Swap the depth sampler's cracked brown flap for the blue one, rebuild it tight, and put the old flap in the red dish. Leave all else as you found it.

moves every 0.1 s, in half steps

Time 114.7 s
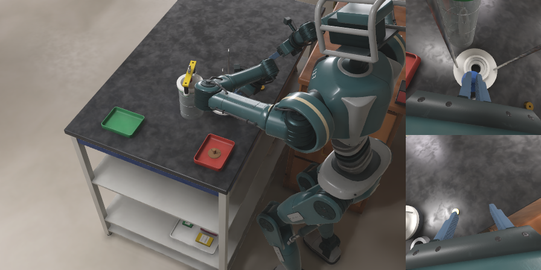C549 R564827640457581541570501572071e657766643 L518835588445581521536500593010e494773527

L493498513500498500500
L497498505
hold
hold
hold
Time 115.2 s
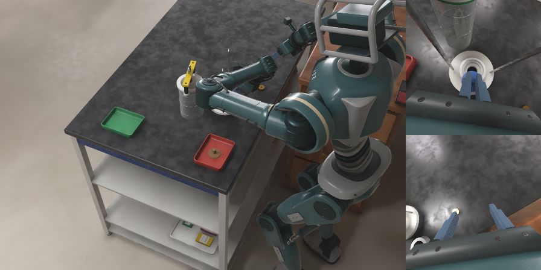C549 R564827640457581541570501572071e657766643 L517835590445581521535500594010e495772528

hold
L496502501
L488504504
L478508507
L472510510
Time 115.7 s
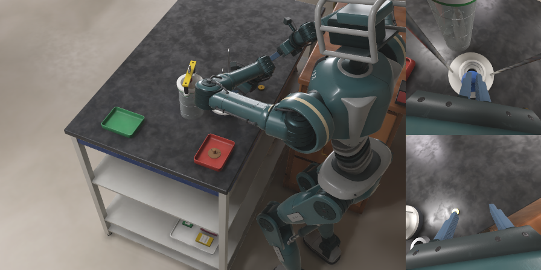C549 R564827640457581541570501572071e657766643 L514836591445581521535500594010e494773527

L473514511
L478516507
L487518503
L494518502
